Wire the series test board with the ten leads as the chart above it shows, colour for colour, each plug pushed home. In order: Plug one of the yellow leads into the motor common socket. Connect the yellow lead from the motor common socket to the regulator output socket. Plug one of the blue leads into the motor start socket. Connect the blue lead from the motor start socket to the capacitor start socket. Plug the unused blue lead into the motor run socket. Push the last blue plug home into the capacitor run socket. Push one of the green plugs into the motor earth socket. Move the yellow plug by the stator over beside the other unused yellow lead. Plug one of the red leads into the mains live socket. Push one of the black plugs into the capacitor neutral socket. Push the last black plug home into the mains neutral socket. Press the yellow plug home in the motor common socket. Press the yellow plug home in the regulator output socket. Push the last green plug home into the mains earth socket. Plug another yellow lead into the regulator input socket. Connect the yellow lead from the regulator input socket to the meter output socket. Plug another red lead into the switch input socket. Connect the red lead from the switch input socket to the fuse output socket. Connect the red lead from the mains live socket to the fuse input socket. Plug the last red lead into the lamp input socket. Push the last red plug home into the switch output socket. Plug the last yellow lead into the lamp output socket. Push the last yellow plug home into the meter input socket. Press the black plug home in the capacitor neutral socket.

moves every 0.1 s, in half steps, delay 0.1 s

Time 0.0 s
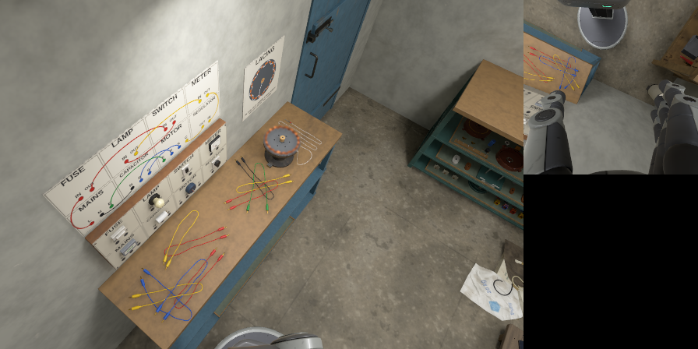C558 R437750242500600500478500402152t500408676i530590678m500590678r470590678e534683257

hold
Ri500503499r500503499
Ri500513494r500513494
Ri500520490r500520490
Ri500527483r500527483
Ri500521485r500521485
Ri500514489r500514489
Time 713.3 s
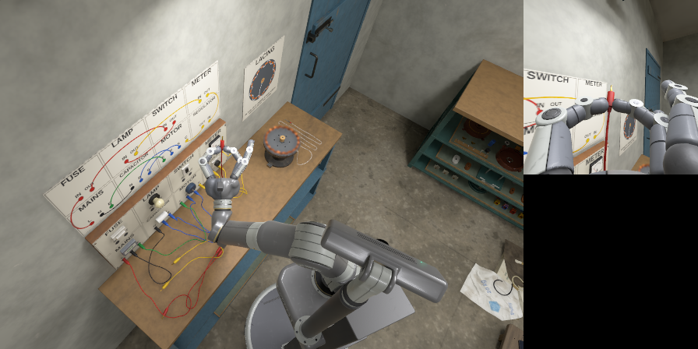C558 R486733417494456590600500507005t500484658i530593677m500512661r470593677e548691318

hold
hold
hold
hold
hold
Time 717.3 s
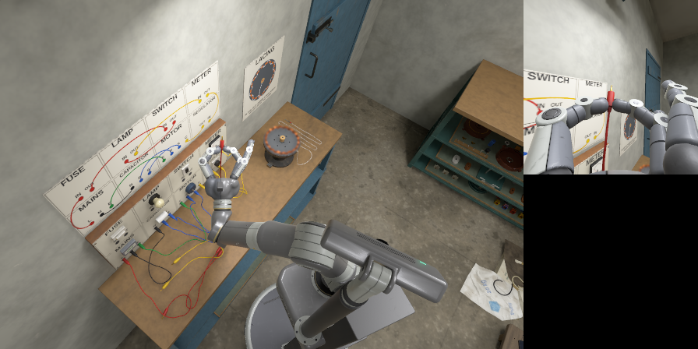C558 R486732417494456590600500507005t500484658i530594677m500512661r470594677e548691318

hold
hold
hold
hold
hold
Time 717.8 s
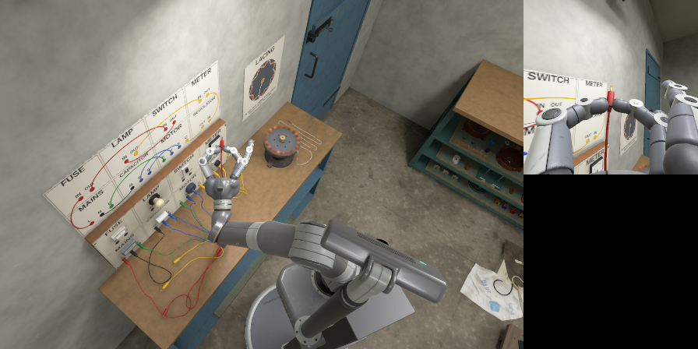C558 R486732417494456590600500507005t500484658i530594677m500512661r470594677e548691318

hold
hold
hold
hold
hold
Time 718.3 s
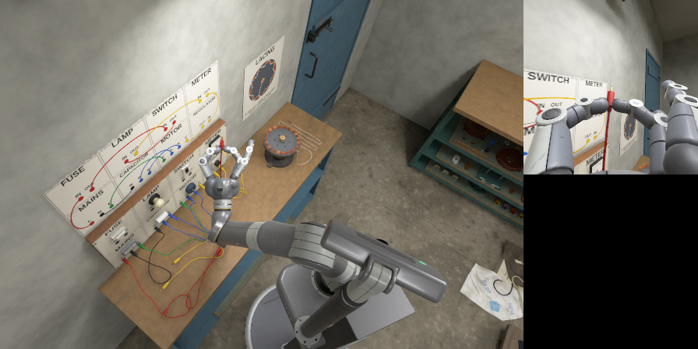C558 R486732417494456590600500507005t500484658i530594677m500512661r470594677e548691318

hold
hold
hold
hold
hold
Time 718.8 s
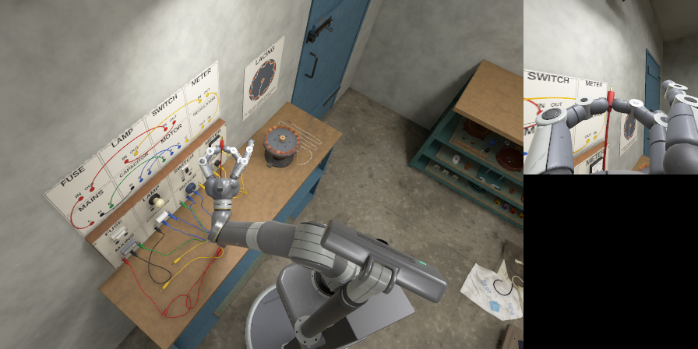C558 R486732417494456590600500507005t500484658i530594677m500512661r470594677e548691318

hold
hold
hold
R503502501
R503502503
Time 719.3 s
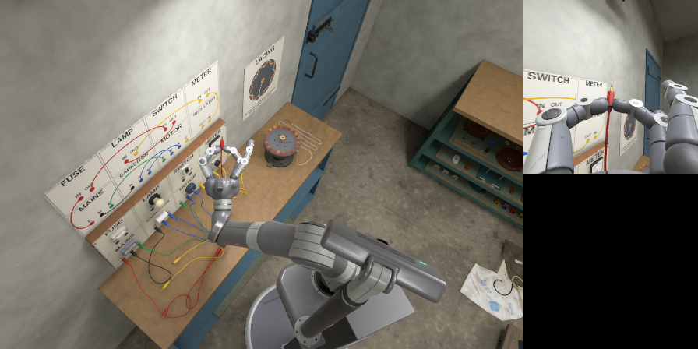C558 R486732417494456590600500507005t500484658i530594677m500512661r470594677e548691318

R506504504
R511506506
R516506509
R520506512
R523506515
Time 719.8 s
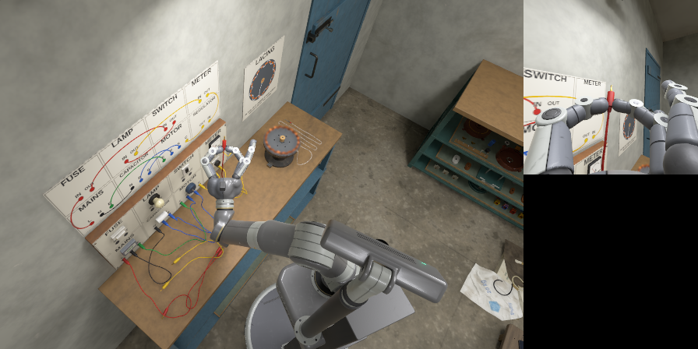C558 R489734418494456590600500507005t500484658i530594677m500512661r470594677e548691319

R528508517
R531508518
R528506517
R528508517
R528508517
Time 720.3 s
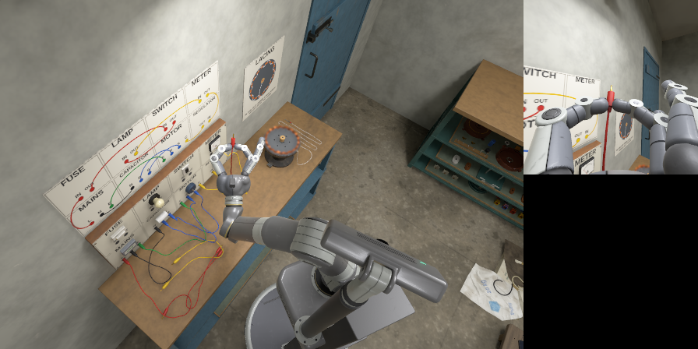C558 R496736423494456590600500507005t500484658i530594677m500512661r470594677e549690321

R531508518
R529506519
R527508515
R525512514
R522518513
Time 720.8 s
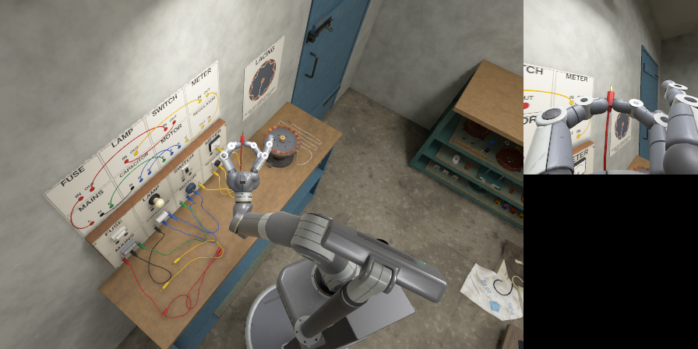C558 R504738427494456590600500507005t500484658i530594677m500512661r470594677e550690323

R520526512
R510538503
R502548493
R490556480m500486491r500500499
R484560470498500501500
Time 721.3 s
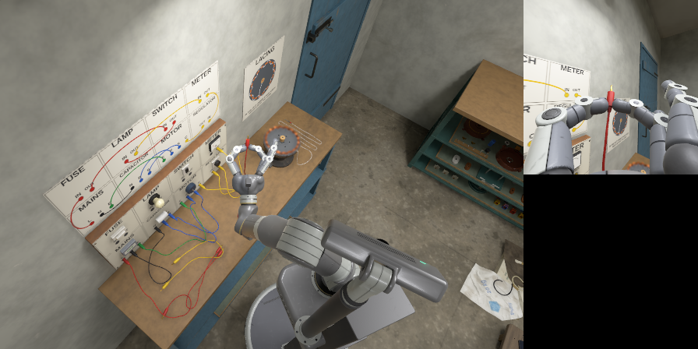C558 R507747429494456589600500507005t500484658i530594677m500512661r470594677e540695321

R481556467491500499500
R482548471484500498500t500509494m500483489r500501500
R489534477476498499500t500511493m500481487
R493522481469496497500t500513492m500479485
R494518485464496497500t500514491m500477483
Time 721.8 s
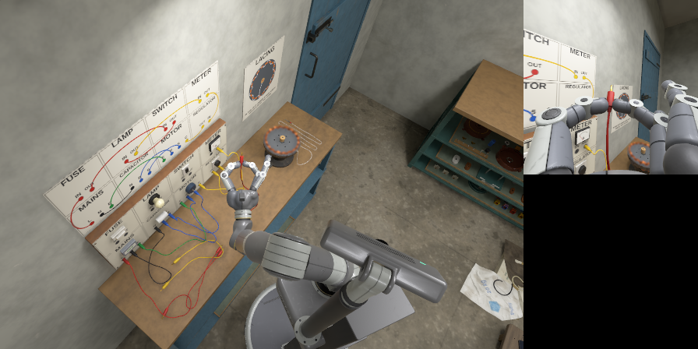C558 R503761421492466594600500508005t500484658i530594677m500512661r470595676e535699316

R495516487463496498500t500515490m500475481
R493514488462496496500
R493514488462494496500
R496514489462494496500
R496516489462496496500
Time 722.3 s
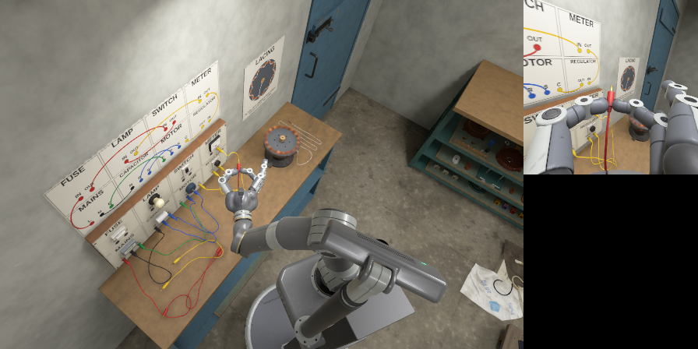C558 R501767417488500599599499512005t500484658i530594677m500512661r470595676e561685326

R492522484464494495500
R488530479464492495500
R485540472464490495500
R479550469466486496500
R474556478470482495500
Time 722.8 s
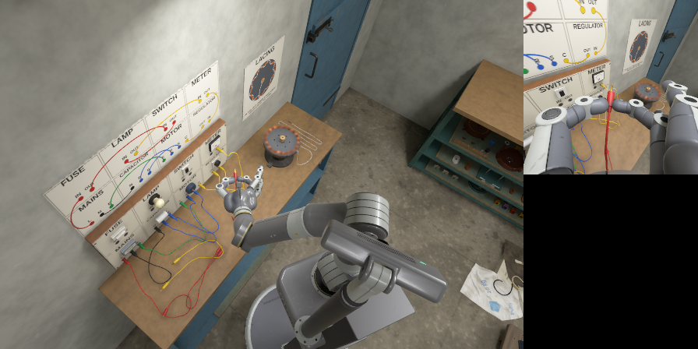C558 R498775411483535592598499519005t500484658i530594677m500512661r470595676e578682334

R468560491471476492500
R464564506476472492500
R461564515481470495500
R463558516488472496500
R469550514493474498500
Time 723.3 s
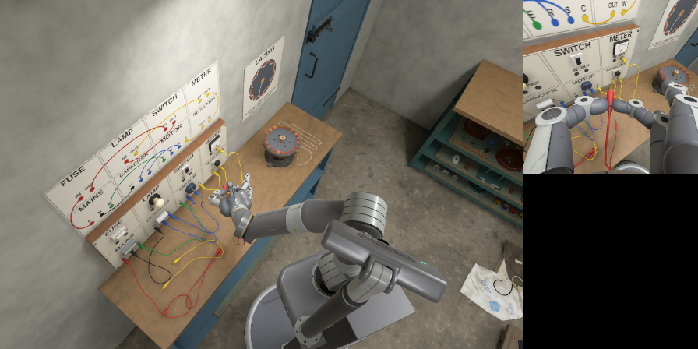C558 R488793410467556576592500540005t500484659i530594677m500512660r470594676e574682334

R472548515496476500500
R476546516500478500500e448514510
R475544514503478501500e450514522
R475542512501480504500
R471544514504478505500
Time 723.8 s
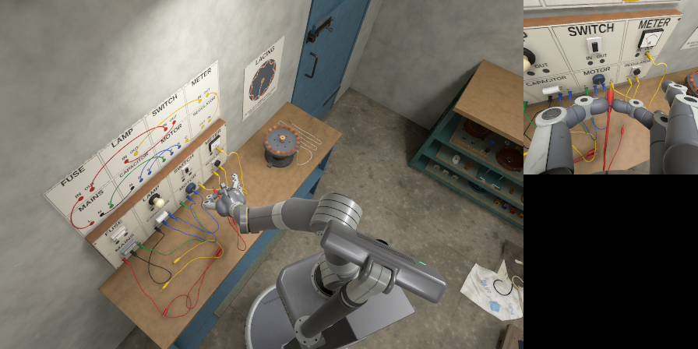C558 R479806413452558566581499559005t500484659i530594677m500512660r470594676e560686335

R462550519507474508500
R453554527506472510500
R445548535506474509500
R443538540505478507500
R443526540502484506500
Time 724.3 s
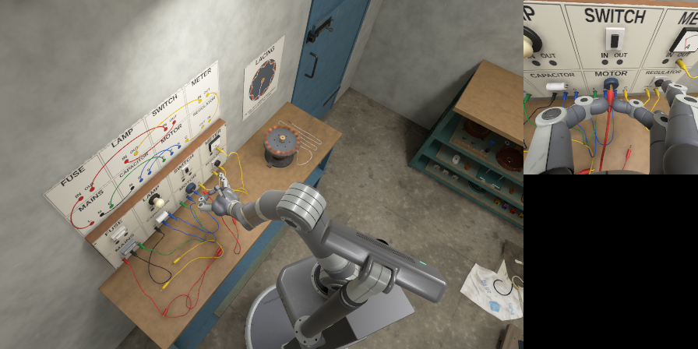C558 R467819420436552557566499575005t500484659i530594677m500512660r470594676e540695347

R448518538499490503500
R456512535
R463508527501498502500
R475506518m500475483e481516505
R487504510m500476483
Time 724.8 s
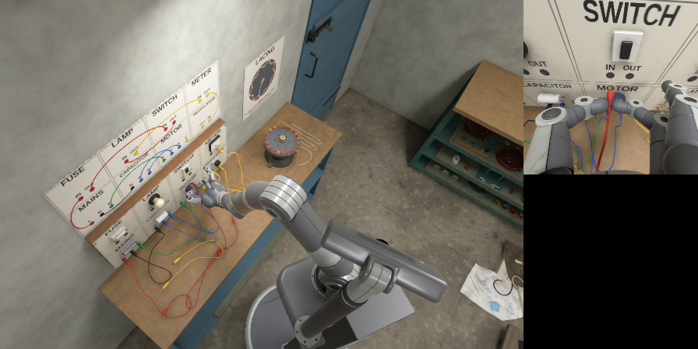C558 R454824429430550552559500580005t500484659i530594677m500512660r470594676e531703356

R493498503t500512492i500498500m500481487r500498501
R499498503t500509494i500497501m500486491r500496502
Rt500508495m500488493r500498501
Ri500501500
Ri500502499r500502499
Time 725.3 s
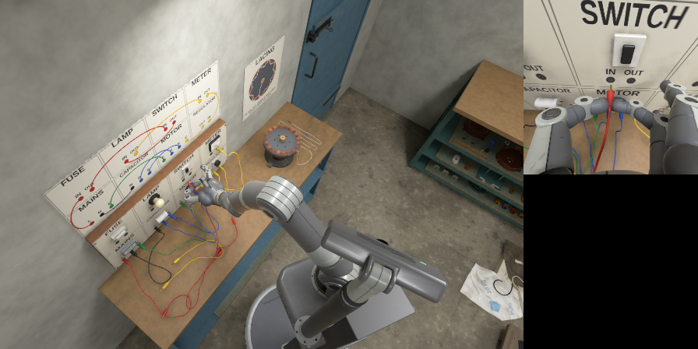C558 R452825431430549552559500581005t500484659i530592678m500512661r470592678e530705356

hold
hold
hold
hold
hold
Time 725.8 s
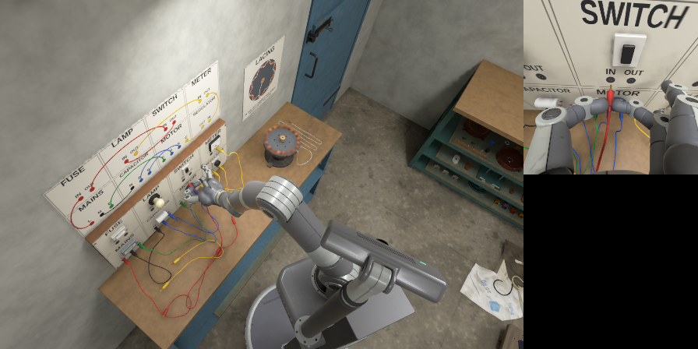C558 R452825431430549552559500581005t500484659i530593677m500512661r470594677e530705356

hold
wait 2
R500500500
R494500502
R491502504
R489502504499500498500
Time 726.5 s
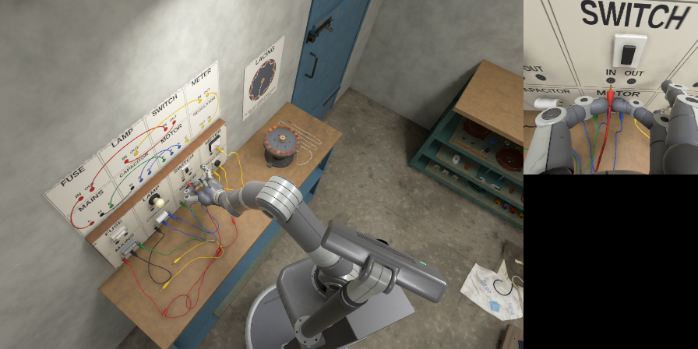C558 R451825431430549552559500581005t500484659i530593677m500512661r470594677e529705356

R491500506
R494498507
R494500507
R491500506
R494498502506500509500
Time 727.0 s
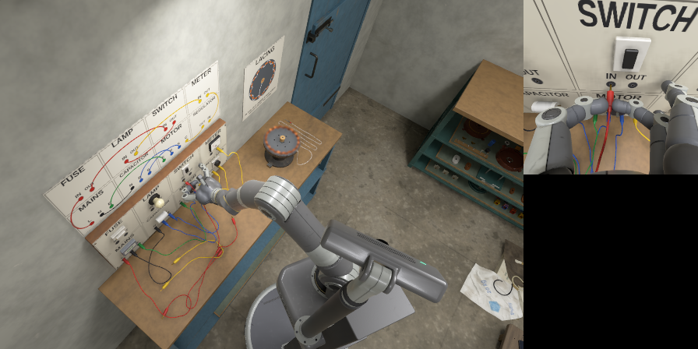C558 R449825432430550551559500581005t500484659i530593677m500512661r470594677e529706357

R500498500514500518500
R500498500518500523500t500509494i500501500m500486492r500501499
R499498503518500525500t500511493m500483490
R501498502518500525500t500512492m500481488e464542518
R501498502518500525500t500514491m500479486
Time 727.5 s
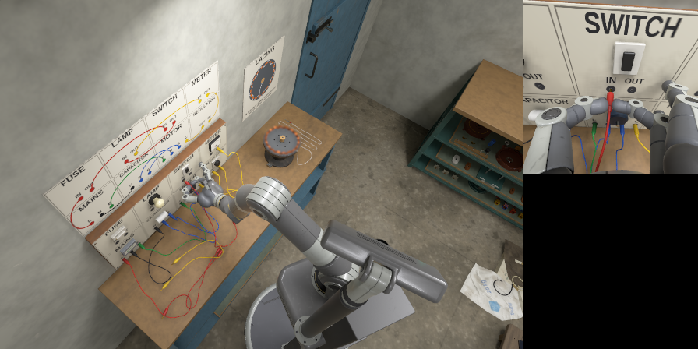C558 R448824433423530557559500580005t500484658i530595676m500512661r470594676e523712359

R498498501518500525500t500515490m500477484
R499498503518500525500t500516489m500476483
R499500503513498516500
R499500503
R499498503501500504500
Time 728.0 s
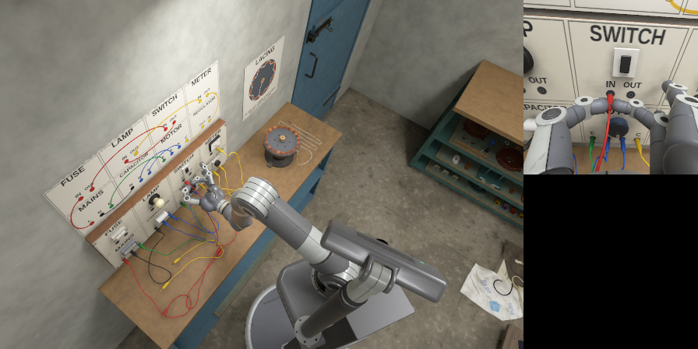C558 R448824433419508559559500581005t500484658i530595677m500512660r470594676e516723366

hold
hold
hold
hold
R493498505499500498500
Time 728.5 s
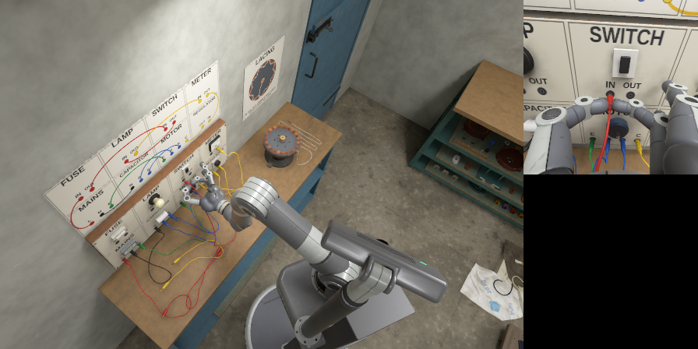C558 R448823433419507559559500581005t500484658i530595677m500512660r470594676e515724366

R487498510496500495500
R484498513495500493500
R485498512495500493500
R480498514495500493500
R479498517496500495500
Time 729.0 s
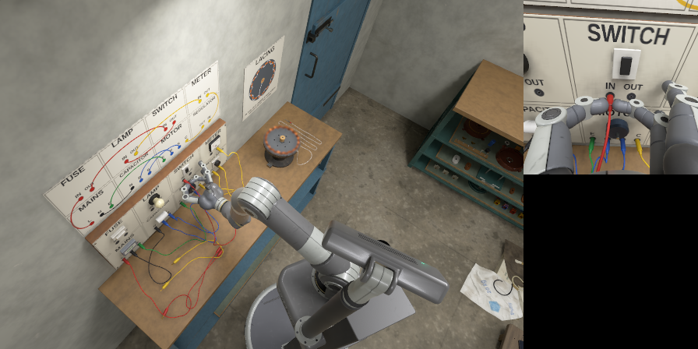C558 R447823434420513558559500581005t500484658i530595677m500513660r470594676e517722365

R482500514
R485500512499500498500
hold
hold
hold
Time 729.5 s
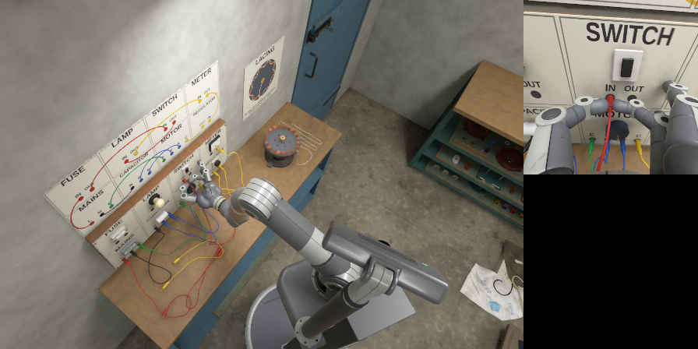C558 R445823435421516559560500580005t500484657i530595676m500513660r470594676e517720364

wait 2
R488500509
hold
Rt500508496m500487493
R490500508t500500499m500499500
R494500507t500498500m500501500
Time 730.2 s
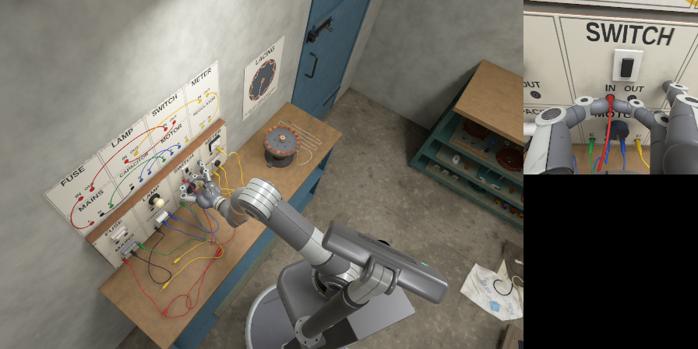C558 R445823435421515559560500580005t500485657i530595676m500513660r470594676e517720364

R497500503t500497500m500503500
R500500500t500496500m500504500
R504500499t500496500m500504500
R509498496e502496495
R515494490t500499500
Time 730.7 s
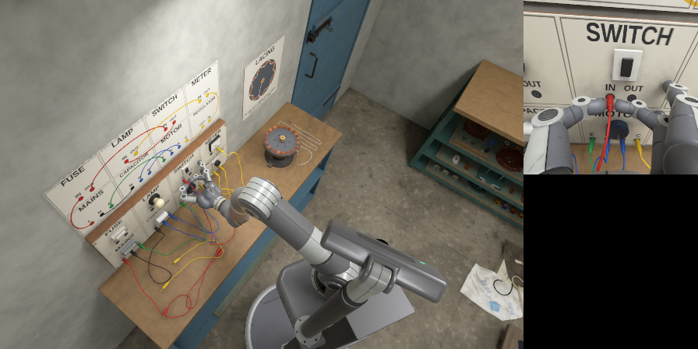C558 R446823435421515559560500580013t500480657i530595676m500517660r470594676e517720364

R524490480i500510495m500501500r500510495
R537486473t500500501i500517491r500520489
R549486466i500517490r500520488
R555486459i500516489r500518488
R557488460496502495500i500513490r500511492e524466480
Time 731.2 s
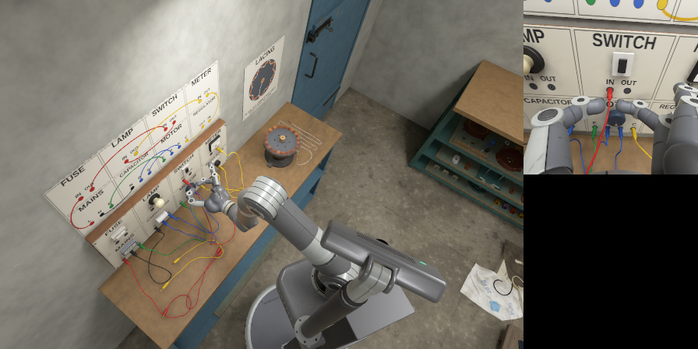C558 R456820427420516558559500581015t500480658i530611667m500518660r470614665e521715362

R554490464491504488500i500510492r500508494
R548488470486506482500i500506495
R544486481480510478500r500502498
R539486485479512474500i500502498
R537486485478512470500
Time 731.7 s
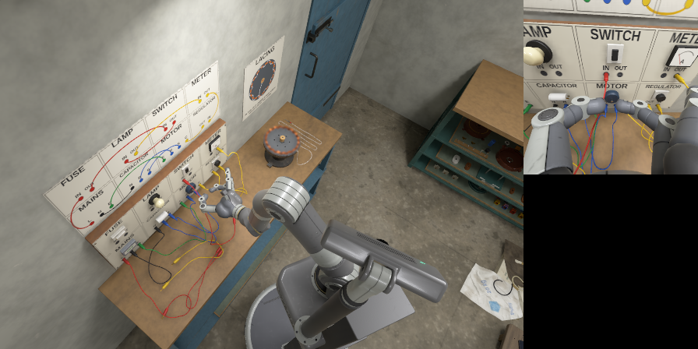C558 R470817420428534560564500577015t500480658i530624658m500518660r470624658e534701353

R535488486478512470500r500501499
R535492486478512470500
R537506484479514474500
R534528478482516477500
R532554477486522480500
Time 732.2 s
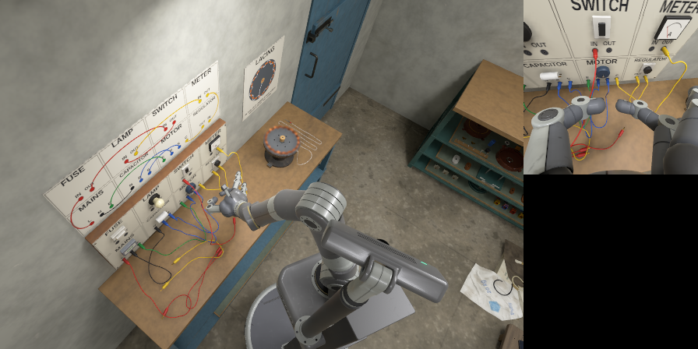C558 R481817415448562558573497569015t500480658i530625657m500518660r470624657e553689343

R531576475490526485500e432528469
R535588473495526487500e410542467
R537590473500526489500
R535586473506524493500
R531580475514522499500
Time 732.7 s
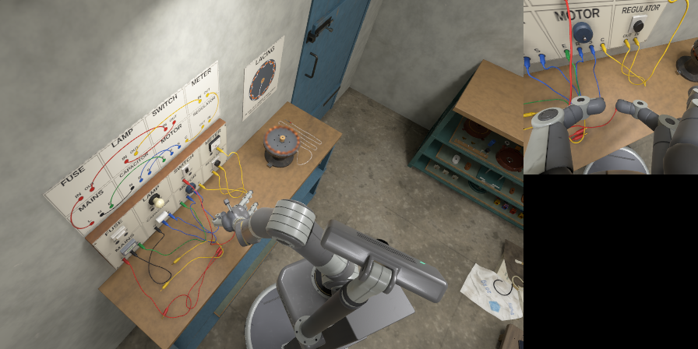C558 R491839408470571564586491550015t500480658i530625657m500518660r470624657e536697335

R529570476523518504500
R524560478528512506500
R522556485528510506500e415610441
R518558491526510505500e428614447
R513566501518512502500
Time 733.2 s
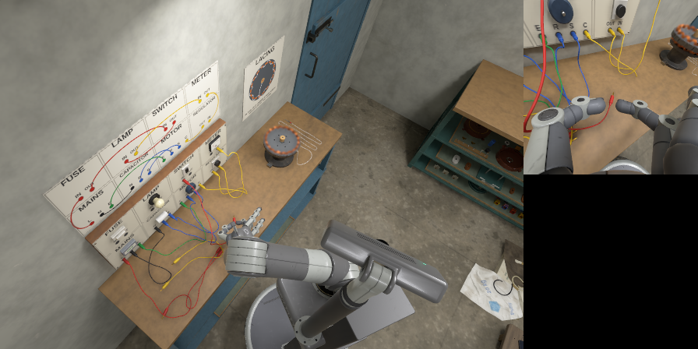C558 R498857403478554581593486535015t500480658i530625657m500518660r470624657e510722321

R508574510506514500500
R505574517497514499500
R505572519495512498500
R504558516495510498500
R502538510495508498500
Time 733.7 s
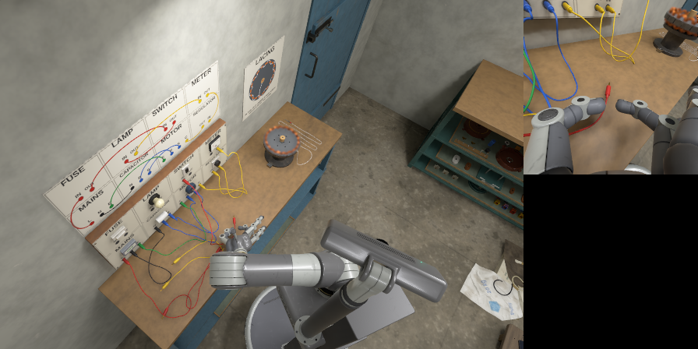C558 R500877407488551585596484523015t500480658i530625657m500518660r470624657e497746319

R502520506
R501508502
R500504500
hold
hold
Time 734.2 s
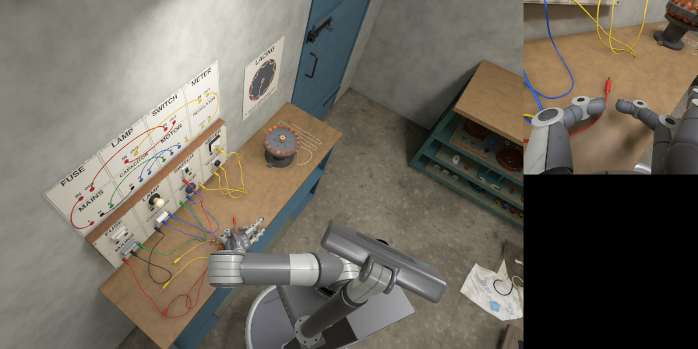C558 R500881408491552585597484520015t500480658i530625657m500518660r470624657e495751321

hold
R500500506500502500500
R497504514
R493508526500504500500
R492512535500506500500
R492514540500506500500
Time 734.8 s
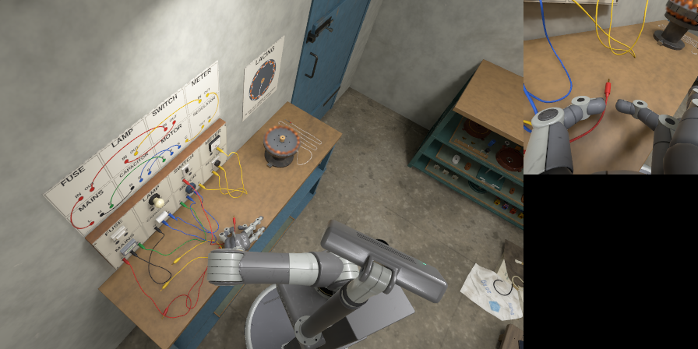C558 R499882411492552585597484519015t500480658i530625657m500518660r470624657e495752324

R491516538500506500500
R494518528
R496518517
R499516509
R500514504
